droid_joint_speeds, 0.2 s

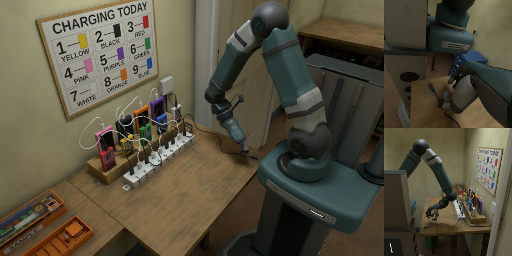R joints 97 28 126 68 -142, -1 -234 50, -35 23 -91, 59 80 -3, 13, tips 17 27 107, 17 67 108, 6 43 74. Torso joints 594. Base. Camera 743 192 749, -59 -56 -59, -69 73 0

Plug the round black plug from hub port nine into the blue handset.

[0.32, 0.19, 0.12, -0.30, -0.19, 0.86, 0.000, 0.000, 0.000, 0.000, 0.000, 0.000, 0.000, 0.000, 0.000, 0.000, 0.000, 0.000, 0.00]
